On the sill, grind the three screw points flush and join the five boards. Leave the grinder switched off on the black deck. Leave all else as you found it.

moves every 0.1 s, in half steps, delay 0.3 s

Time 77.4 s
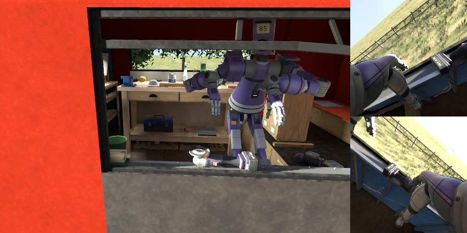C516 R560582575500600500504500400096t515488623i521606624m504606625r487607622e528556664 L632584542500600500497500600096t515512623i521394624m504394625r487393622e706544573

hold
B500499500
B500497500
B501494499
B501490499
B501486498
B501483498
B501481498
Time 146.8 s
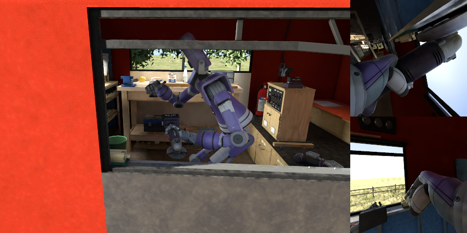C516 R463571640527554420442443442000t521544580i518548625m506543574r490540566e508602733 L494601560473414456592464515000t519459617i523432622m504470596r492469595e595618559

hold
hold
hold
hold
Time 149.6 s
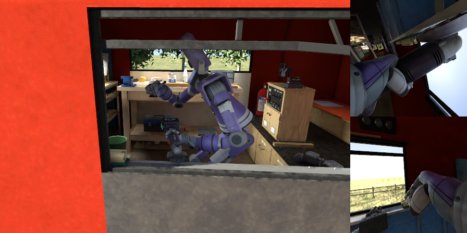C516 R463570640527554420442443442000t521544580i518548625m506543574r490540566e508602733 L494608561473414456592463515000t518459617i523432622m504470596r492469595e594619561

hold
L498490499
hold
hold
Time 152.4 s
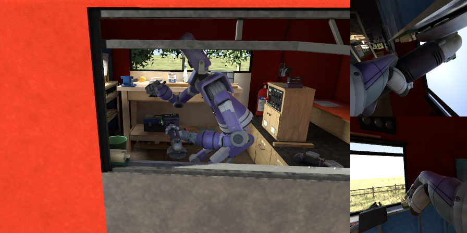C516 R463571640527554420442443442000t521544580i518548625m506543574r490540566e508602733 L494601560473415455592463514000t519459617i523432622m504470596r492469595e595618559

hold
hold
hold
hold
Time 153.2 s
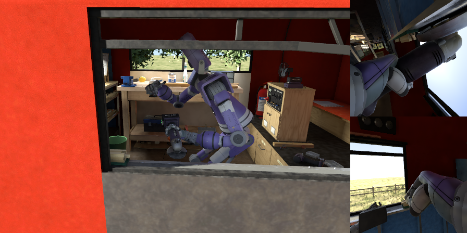C516 R463571640527554420442443442000t521544580i518548625m506543574r490540566e508602733 L494601560473415455592463514000t519459617i523432622m504470596r492469595e595618559

hold
hold
hold
hold
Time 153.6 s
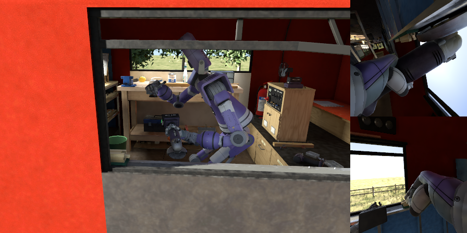C516 R463571640527554420442443442000t521544580i518548625m506543574r490540566e508602733 L494601560473415455592463514000t519459617i523432622m504470596r492469595e595618559

hold
L500498500
L499508504
L498514506
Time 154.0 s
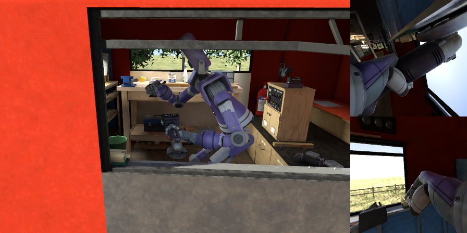C516 R463571640527554420442443442000t521544580i518548625m506543574r490540566e508602733 L494601560473415455592463514000t519459617i523432622m504470596r492469595e595618559

L499510504
L499504502
L500500500
hold
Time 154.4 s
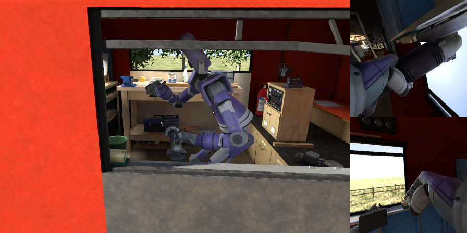C516 R463571640527554420442443442000t521544580i518548625m506543574r490540566e508602733 L494604561473415455592463514000t519459617i523432622m504470596r492469595e594619560

L498494499
L498494499
L500494500
L500494500
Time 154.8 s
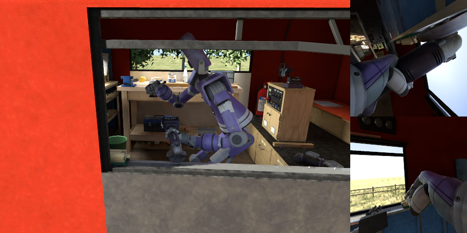C516 R463571640527554420442443442000t521544580i518548625m506543574r490540566e508602733 L494606561473415455592464514000t519459617i523432622m504470596r492469595e594619561

L500494500
hold
hold
L498490499
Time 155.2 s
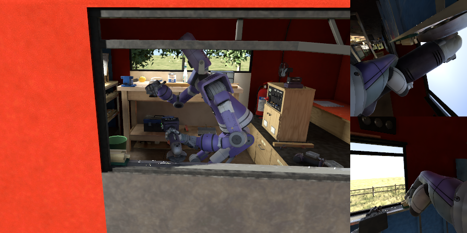C516 R463570640527554420442443442000t521544580i518548625m506543574r490540566e508602733 L494607561473415456592463515000t519459617i523432622m504470596r492469595e594619561

hold
L500490500
L500490500
hold
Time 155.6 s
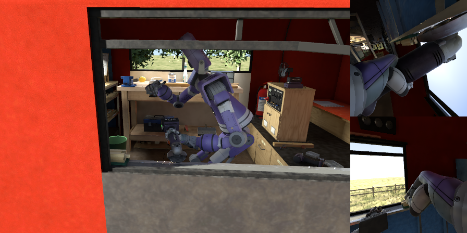C516 R463570640527554420442443442000t521544580i518548625m506543574r490540566e508602733 L494607561473414456592463515000t519459617i523432622m504470596r492469595e594619561

hold
hold
hold
L499486497
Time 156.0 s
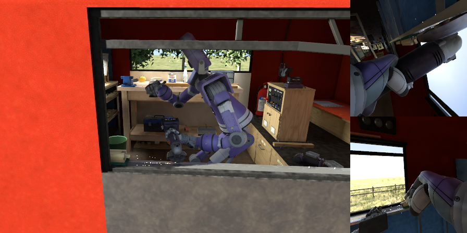C516 R463570640527554420442443442000t521544580i518548625m506543574r490540566e508602733 L494607562473414456592463515000t519459617i523432622m504470596r492469595e594619561

L500482496
L500480494
L500480494
L500472494
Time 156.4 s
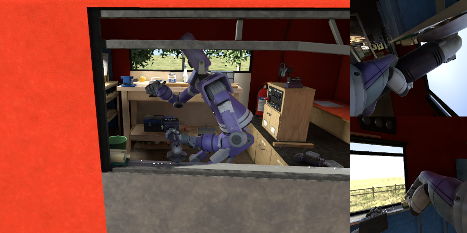C516 R463571640527554420442443442000t521544580i518548625m506543574r490540566e508602733 L494607562473414456592463515000t519459617i523432622m504470596r492469595e594619561

L501466498
L501462498
L501464498
L499472497
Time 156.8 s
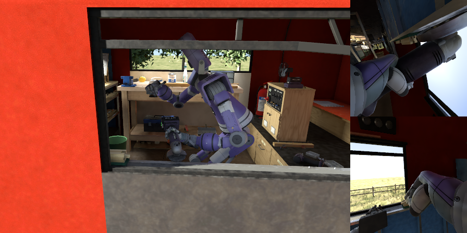C516 R463571640527554420442443442000t521544580i518548625m506543574r490540566e508602733 L494605560473415455592463514000t519459617i523432622m504470596r492470595e594619560

hold
hold
hold
hold
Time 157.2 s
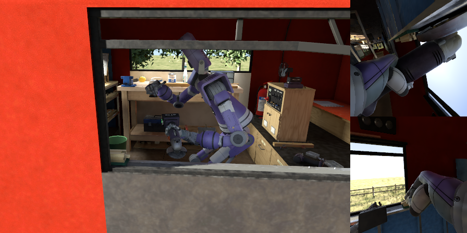C516 R463570640527554420442443442000t521544580i518548625m506543574r490540566e508602733 L494600560473415455592463514000t519459617i523432622m504470596r492470595e595618560

hold
hold
hold
hold
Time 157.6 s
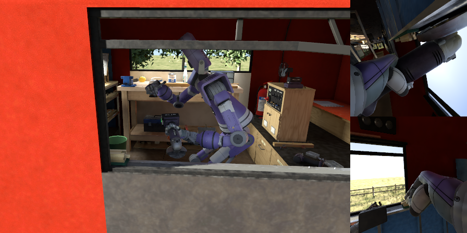C516 R463571640527554420442443442000t521544580i518548625m506543574r490540566e508602733 L494600560473415455592463514000t519459617i523432622m504470596r492470595e595618560

hold
hold
hold
hold
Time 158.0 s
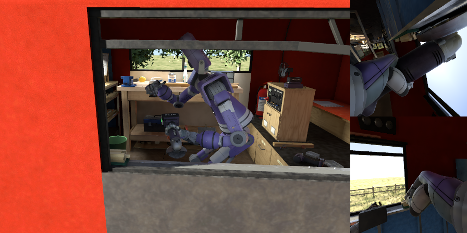C516 R463571640527554420442443442000t521544580i518548625m506543574r490540566e508602733 L494600560473415455592463514000t519459617i523432622m504470596r492470595e595618560

hold
hold
hold
hold
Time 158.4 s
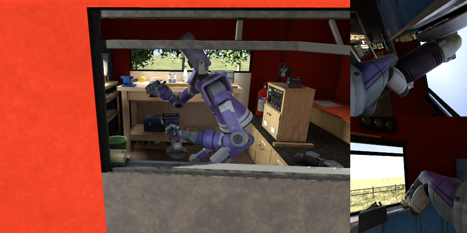C516 R463571640527554420442443442000t521544580i518548625m506543574r490540566e508602733 L494600560473415455592463514000t519459617i523432622m504470596r492470595e595618560

hold
hold
hold
hold
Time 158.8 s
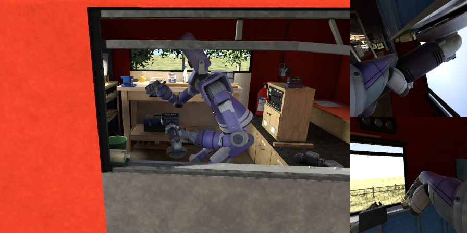C516 R463571640527554420442443442000t521544580i518548625m506543574r490540566e508602733 L494600560473415455592463514000t519459617i523432622m504470596r492470595e595618560

hold
hold
L501484513
L502478533
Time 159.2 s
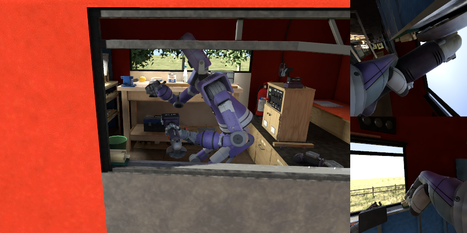C516 R463571640527554420442443442000t521544580i518548625m506543574r490540566e508602733 L494600560473415455592463514000t519459617i523432622m504470596r492470595e595618560

L503468557
L504464575
L505462578
L506464571
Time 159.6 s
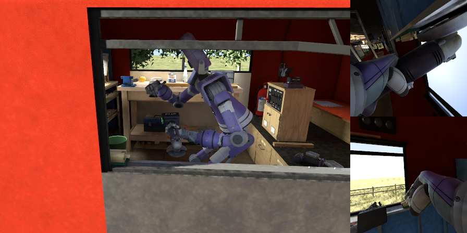C516 R463571640527554420442443442000t521544580i518548625m506543574r490540566e508602733 L494599564473415455592463514000t519459617i523432622m504470596r492470595e595619562

L503470551
R502500501 L502478533
L499484513
hold
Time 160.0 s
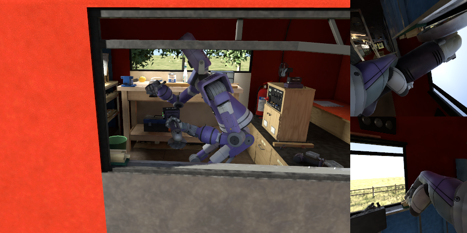C516 R463571640527554420442443442000t521544580i518548625m506543574r490540566e508602733 L495593580473415455592463514000t519459617i523432622m504470596r492470595e594623573

hold
hold
hold
L501490498
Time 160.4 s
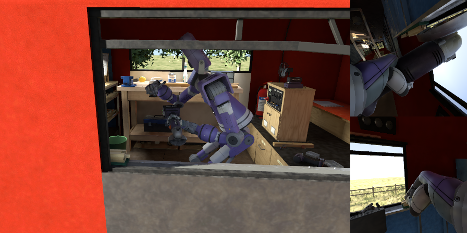C516 R463571640527554420442443442000t521544580i518548625m506543574r490540566e508602733 L495592584473415455592463515000t519459617i523432622m504470596r492470595e594624576

L501492498
hold
hold
hold
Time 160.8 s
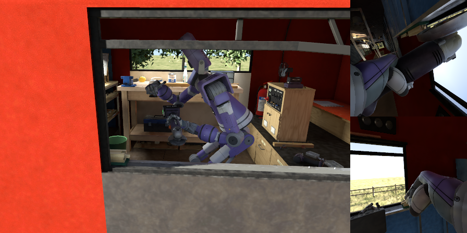C516 R463571640527554420442443442000t521544580i518548625m506543574r490540566e508602733 L495592584473415455592464514000t519459617i523432622m504470596r492470595e594624576

hold
B500500502
B498501506
B496503514
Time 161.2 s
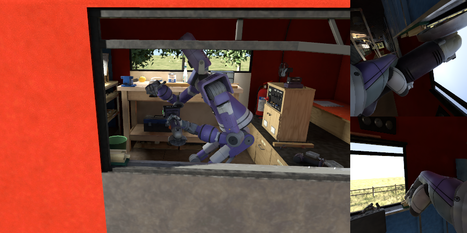C516 R463571640527554420442443442000t521544580i518548625m506543574r490540566e508602733 L495592584473415455592464514000t519459617i523432622m504470596r492470595e594624576

B493506522
B490508530
B488509538
B486510544
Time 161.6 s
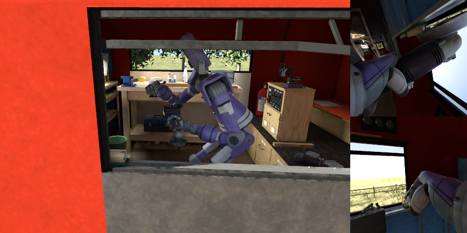C516 R464571638528554421443443441000t521544580i518548625m506543574r490540566e507602732 L497592582474415455592464516000t519459617i523432622m504470596r492470595e596624576

B484511551
B482513558
B480514563
B478515567
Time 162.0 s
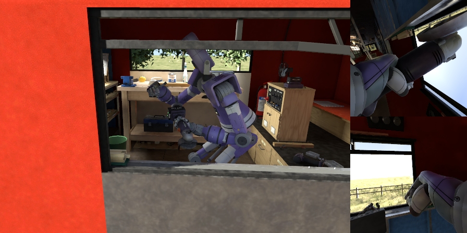C516 R470571623537554424450443435000t521544580i518548625m506543574r490540566e504602721 L509592571479415452589464526000t519459617i523432622m504470596r492470595e608624576

B477516573
B476517576
L500490500 B475517579
B474518581
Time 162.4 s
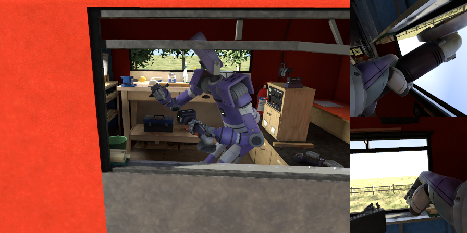C516 R485571599550554433463443427000t521544580i518548625m506543574r490540566e500602701 L533592555488415449583464542000t519459617i523432622m504470596r492470595e629624578

L499490502505498498500 B472518585
B472518584
L502488501504500500500 B472518585
B474518584
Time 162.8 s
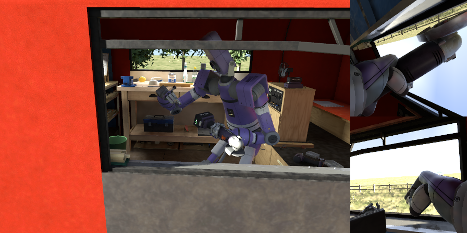C516 R510571573565554446481443420000t521544580i518548625m506543574r490540566e500602676 L566592542500415448571464560000t519459617i523432622m504470596r492470595e655624587

B474518582
B475518579
L500490500 B475517577
B476516574
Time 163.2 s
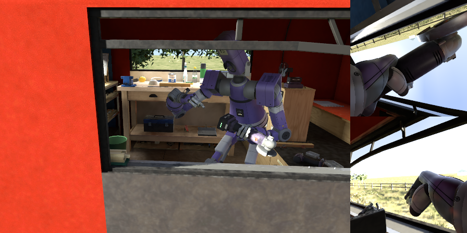C516 R543571553576554464502443418000t521544580i518548625m506543574r490540566e507602650 L605592538513415449553463576000t519459617i523432622m504470596r492470595e679624603

L500490500504500500500 B478515568
B480514564
B481513560
B484512553
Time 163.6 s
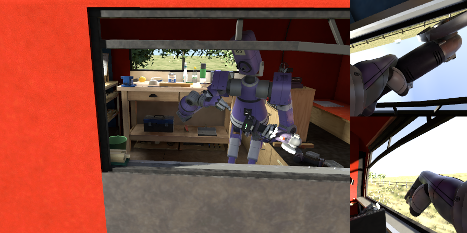C516 R576571543582554483521443421000t521544580i518548625m506543574r490540566e519602629 L640592542524415454534463586000t519459617i523432622m504470596r492470595e697624623

B485511547
B488509539
B490507532
B493506524
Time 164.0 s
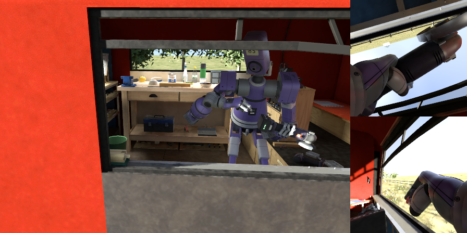C516 R603571540584554498535443426000t521544580i518548625m506543574r490540566e531602615 L666592551531415458518462591000t519459617i523432622m504470596r492470595e708624641

B495504516
B498502507
hold
hold
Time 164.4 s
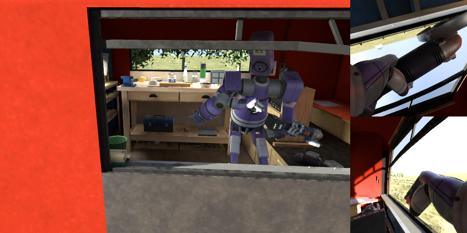C516 R618571541584554506542443430000t521544580i518548625m506543574r490540566e539602608 L680592558535415462509462592000t519459617i523432622m504470596r492470595e713624651

L503488499501500503500
L503488499500500504500
hold
L500490500
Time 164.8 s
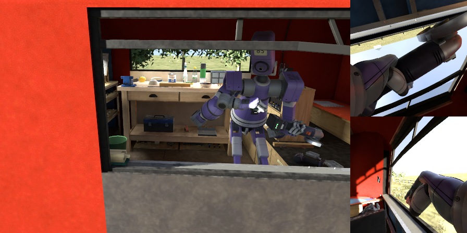C516 R619571540584554507543443430000t521544580i518548625m506543574r490540566e540602607 L681592558536415462508462592000t519459617i523432622m504470596r492470595e713624653

hold
hold
hold
hold
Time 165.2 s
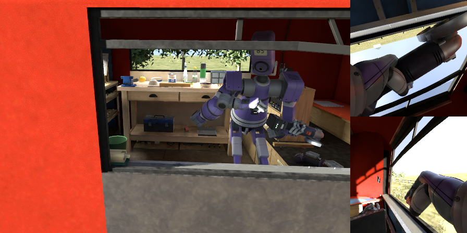C516 R620571541584554507543443430000t521544580i518548625m506543574r490540566e540602607 L681592558536415463508463593000t519459617i523432622m504470596r492470595e713624652

hold
hold
hold
hold
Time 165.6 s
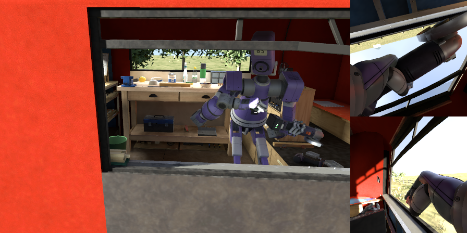C516 R620571541584554507543443430000t521544580i518548625m506543574r490540566e540602607 L681592558536415463508463593000t519459617i523432622m504470596r492470595e713624652

hold
hold
hold
L485490490503508503500
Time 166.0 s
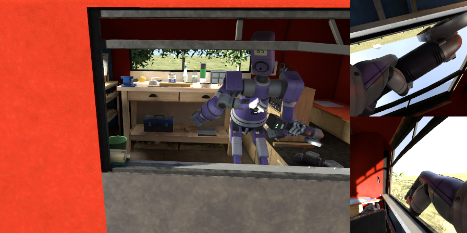C516 R620571541584554507543443430000t521544580i518548625m506543574r490540566e540602607 L681592558536415463508463593000t519459617i523432622m504470596r492470595e713624652

L465492475501518503500
L437496457500528504500
L419500444500538504500
L409500437500542504500
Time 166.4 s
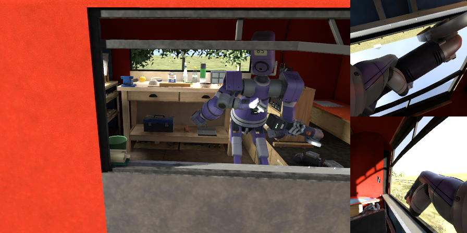C516 R620571541584554507543443430000t521544580i518548625m506543574r490540566e540602607 L680592558536415462510463592000t519459617i523432622m504470596r492470595e713625652

L409500437500544504500
L413500439500542504500
L421502444501538503500
L445506460501528503500
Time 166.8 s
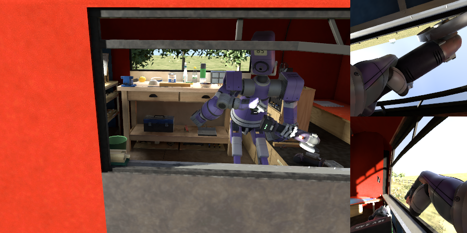C516 R620571541584554507543443430000t521544580i518548625m506543574r490540566e540602607 L664594547526414456533465588000t519459617i523432622m504470596r492470595e711629639

L470510477504516501500
L489508489
L500502496504502501500
hold
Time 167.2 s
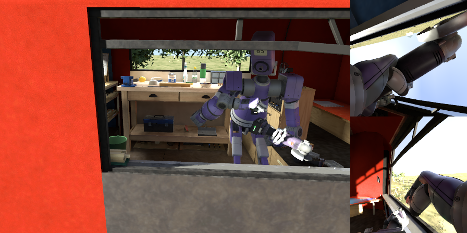C516 R619571540584554507543443430000t521544580i518548625m506543574r490540566e540602607 L647597535515413453556468577000t519459617i523432622m504470596r492470595e709630623

hold
hold
hold
L501488498504500500500
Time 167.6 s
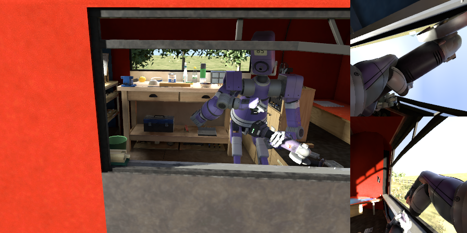C516 R620571540584554507543443430000t521544580i518548625m506543574r490540566e540602607 L645600534514413452558468575000t519459617i523432622m504470596r492470595e710630621

hold
hold
hold
hold
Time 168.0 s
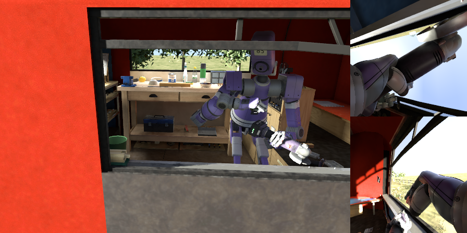C516 R619571540584554507543443430000t521544580i518548625m506543574r490540566e540602607 L645600534513413452558468575000t519459617i523432622m504470596r492470595e710630621

hold
hold
hold
hold
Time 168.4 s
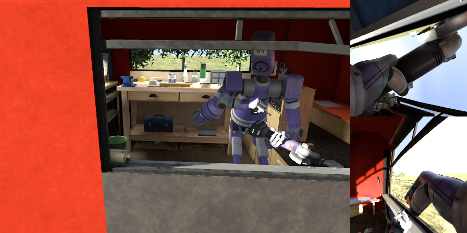C516 R620571540584554507543443430000t521544580i518548625m506543574r490540566e540602607 L645600534513413452558468575000t519459617i523432622m504470596r492470595e710630621

hold
hold
hold
hold
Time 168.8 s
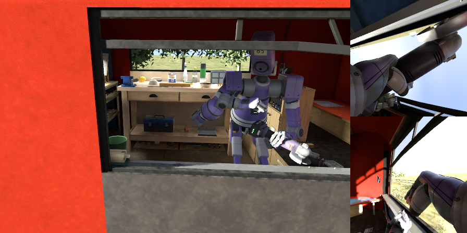C516 R620571541584554507543443430000t521544580i518548625m506543574r490540566e540602607 L645600534513413452558468575000t519459617i523432622m504470596r492470595e710630621

hold
hold
hold
hold
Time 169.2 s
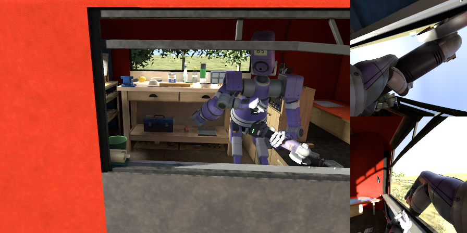C516 R620571540584554507543443430000t521544580i518548625m506543574r490540566e540602607 L645600534513413452558468575000t519459617i523432622m504470596r492470595e710630621

hold
hold
hold
hold
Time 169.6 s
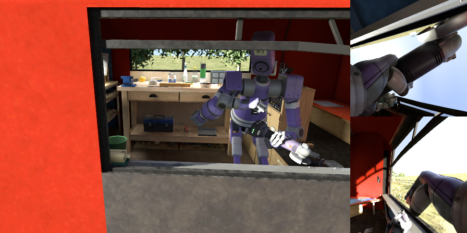C516 R620571540584554507543443430000t521544580i518548625m506543574r490540566e540602607 L645600534513413452558468575000t519459617i523432622m504470596r492470595e710630621

hold
hold
hold
hold
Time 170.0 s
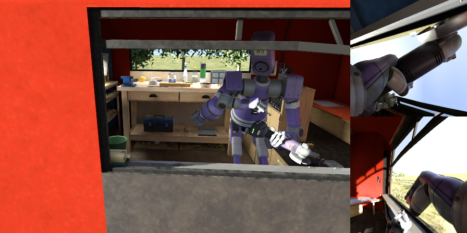C516 R620571540584554507543443430000t521544580i518548625m506543574r490540566e540602607 L645600534513413452558468575000t519459617i523432622m504470596r492470595e710630621

hold
hold
hold
hold
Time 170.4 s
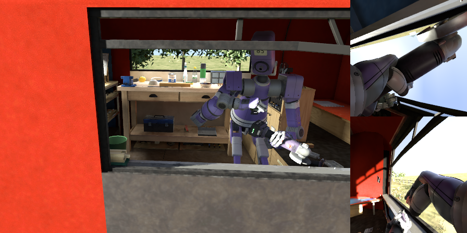C516 R620571541584554507543443430000t521544580i518548625m506543574r490540566e540602607 L645600534513413452558468575000t519459617i523432622m504470596r492470595e710630621

hold
hold
hold
hold
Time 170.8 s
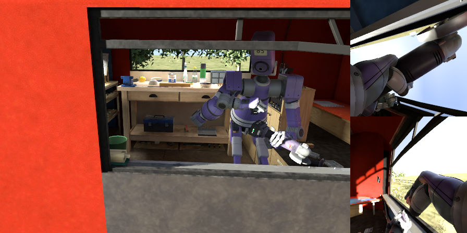C516 R620571541584554507543443430000t521544580i518548625m506543574r490540566e540602607 L645600534513413452558468575000t519459617i523432622m504470596r492470595e710630621

hold
hold
hold
hold
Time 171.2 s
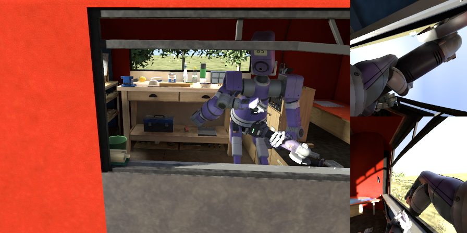C516 R620571541584554507543443430000t521544580i518548625m506543574r490540566e540602607 L645600534513413452558468575000t519459617i523432622m504470596r492470595e710630621

hold
hold
hold
hold
